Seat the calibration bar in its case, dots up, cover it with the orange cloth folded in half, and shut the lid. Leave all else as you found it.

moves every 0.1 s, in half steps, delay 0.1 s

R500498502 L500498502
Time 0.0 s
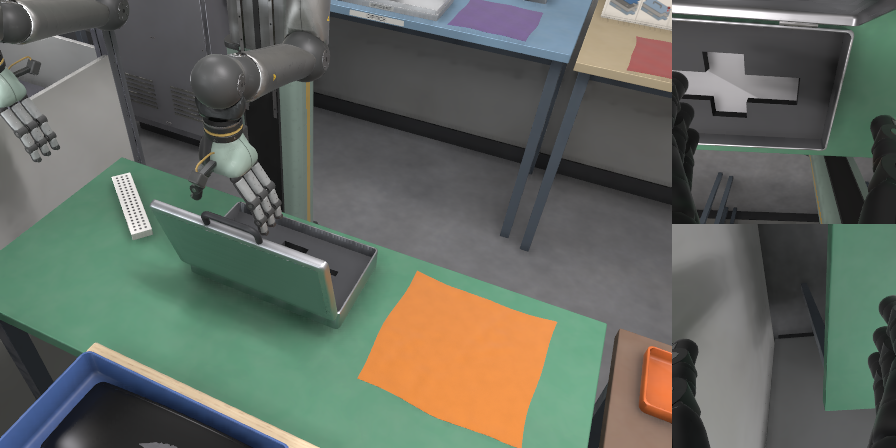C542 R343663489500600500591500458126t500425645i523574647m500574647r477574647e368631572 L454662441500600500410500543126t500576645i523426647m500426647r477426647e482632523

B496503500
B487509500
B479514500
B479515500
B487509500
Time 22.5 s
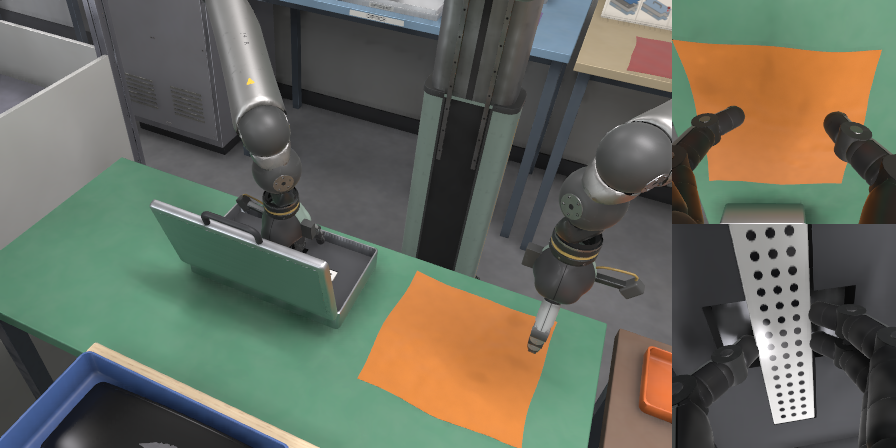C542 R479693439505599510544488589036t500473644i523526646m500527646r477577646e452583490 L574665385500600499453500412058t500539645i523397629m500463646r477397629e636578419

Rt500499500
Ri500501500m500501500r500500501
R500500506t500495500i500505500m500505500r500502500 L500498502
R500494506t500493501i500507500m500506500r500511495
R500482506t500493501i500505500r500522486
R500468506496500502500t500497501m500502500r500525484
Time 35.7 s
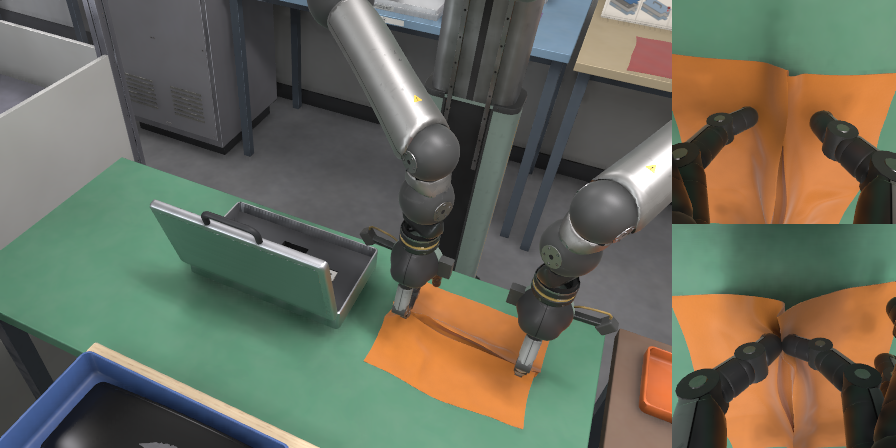C542 R530686410500600500544500590000t500490644i523578645m500506644r477578645e498580467 L573686387500600500455500411038t500529645i523402633m500473647r477402633e631581419

L500502504
L500502502
L500500502
L500500504i500496496
L500502504
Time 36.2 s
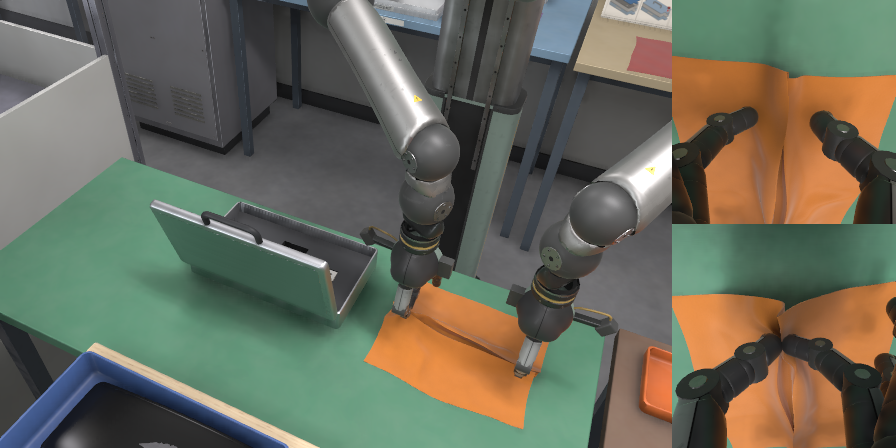C542 R530686410500600500544500590000t500490644i523578645m500506644r477578645e498580467 L574687387500600500455500411038t500529645i523402633m500473647r477402633e631582419

L500504504
L498508502i500493494
L498514502
L498520502i500496496
L500520502i500499499
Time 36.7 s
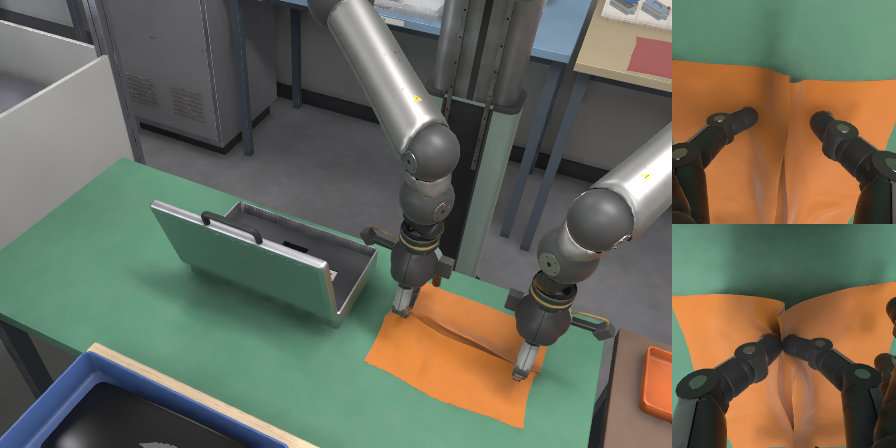C542 R530686410500600500544500590000t500490644i523578645m500506644r477578645e498580467 L574690387500600501455500411038t500529645i523397629m500473647r477402633e630583419

L500518504
L498512504i500497497
L498508502i500497497
hold
hold
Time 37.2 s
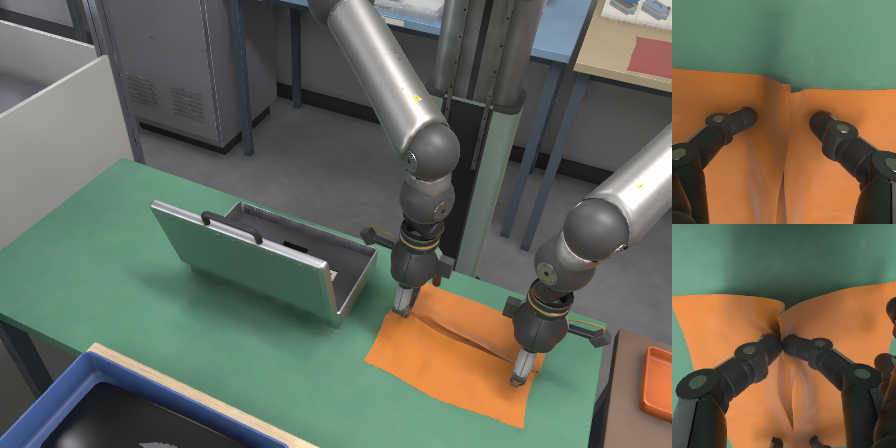C542 R530686410500600500544500590000t500490644i523578645m500506644r477578645e498580467 L574694387500600500455500411038t500528645i523399631m500473646r477402633e629585420

hold
L498504504i500498498
L496502504t500496500m500504500
hold
Lm500505500
Lt500496500m500501500
Lt500495500
hold
Lt500495500
Lt500495500m500501500
Lt500499500m500502500
Lt500495499i500499499m500507499r500496497
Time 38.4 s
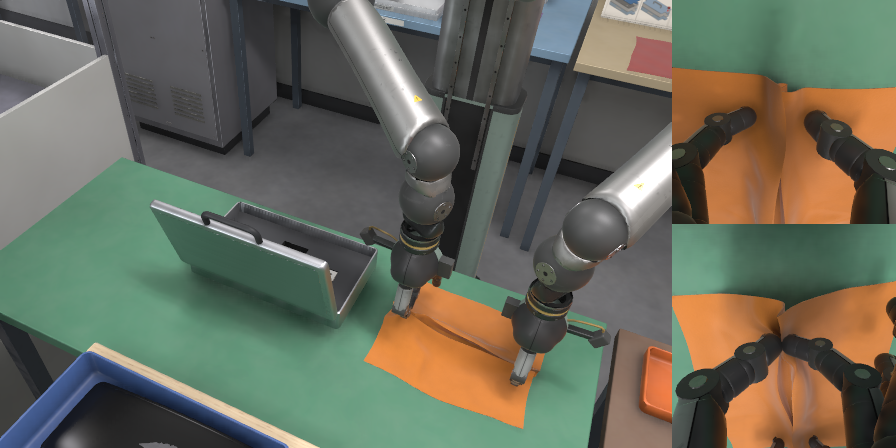C542 R530686410500600500544500590000t500490644i523578645m500506644r477578645e498580467 L573694387500600500455500411035t500524645i523400631m500472647r477402633e629585420

Lt500492497i500502502m500513497r500499500
Lt500491497i500505504m500514496r500504503
Lt500491497i500507505m500510497r500508506
Lt500492499i500507505m500506499r500507505
L502500506t500494499i500507505r500504502
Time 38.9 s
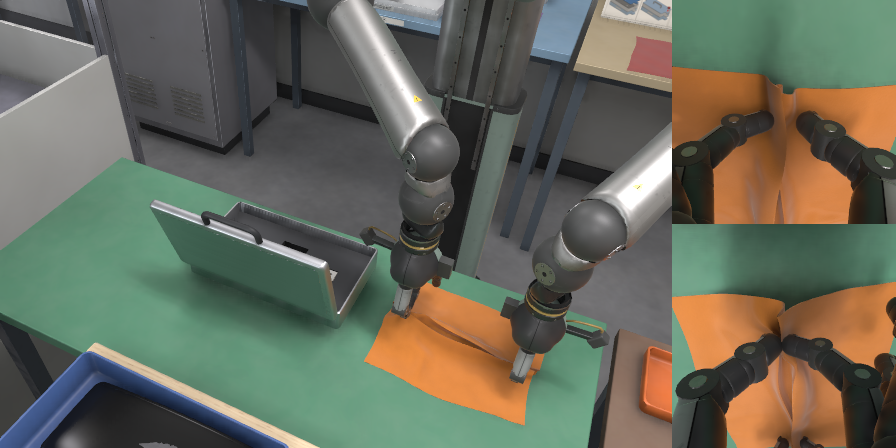C542 R530686410500600500544500590000t500490644i523578645m500506644r477578645e498580467 L573694387499600500455500411015t500518643i523405636m500485643r477407637e629585420

Lt500494499i500507504m500503500
Lt500494499i500506504m500503500r500498499
Li500505503m500504499
Lt500495499i500505502
Li500503501m500503499r500498499
